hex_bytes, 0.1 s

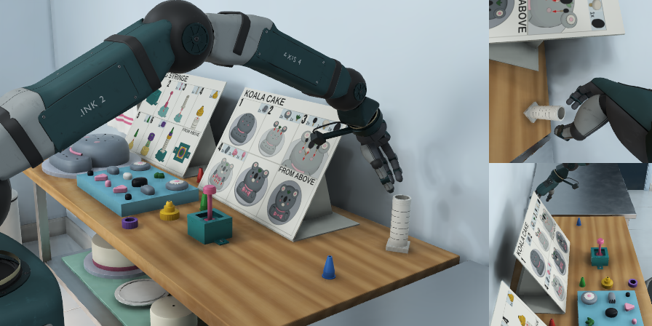R 292 337 1100, 43 89 -17, 35 1 94, 48, tips 15 15 125, 21 78 125, 4 78 125. Base. Camera 1285, 0 27 96, 100 -1 0

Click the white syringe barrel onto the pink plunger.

7D584D82C8008008007EC800800800800800800800800800800800800
